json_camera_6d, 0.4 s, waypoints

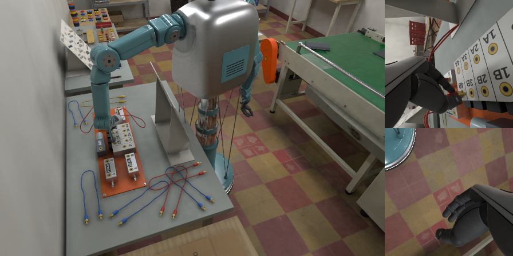R 428 -96 1904, 59 79 18, -38 7 92, 25, tips 15 27 124, 21 67 125, 4 67 126. L -421 -5 1344, -51 35 78, -55 56 -61, 2, tips 19 -35 124, 16 -58 125, 6 -45 64. Base. Camera 1795, 2 -75 -67
{"right": {"position": [0.428, -0.096, 1.904], "rotation": [-0.715, 0.609, -0.344, -0.382, 0.072, 0.921], "gripper": 0.025, "thumb": [0.015, 0.027, 0.124], "index": [0.021, 0.067, 0.125], "middle": [0.004, 0.067, 0.126]}, "left": {"position": [-0.421, -0.005, 1.344], "rotation": [0.658, 0.747, 0.093, -0.554, 0.564, -0.613], "gripper": 0.002, "thumb": [0.019, -0.035, 0.124], "index": [0.016, -0.058, 0.125], "middle": [0.006, -0.045, 0.064]}, "base": [0.000, 0.000, 0.000]}

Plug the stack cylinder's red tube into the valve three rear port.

{"right": {"position": [0.428, -0.096, 1.904], "rotation": [-0.715, 0.609, -0.344, -0.382, 0.072, 0.921], "gripper": 0.025, "thumb": [0.015, 0.027, 0.124], "index": [0.021, 0.067, 0.125], "middle": [0.004, 0.067, 0.125]}, "left": {"position": [-0.419, 0.000, 1.352], "rotation": [0.605, 0.787, 0.121, -0.552, 0.525, -0.648], "gripper": 0.000, "thumb": [0.019, -0.041, 0.123], "index": [0.017, -0.051, 0.124], "middle": [0.006, -0.045, 0.064]}, "base": [0.000, 0.000, 0.000]}
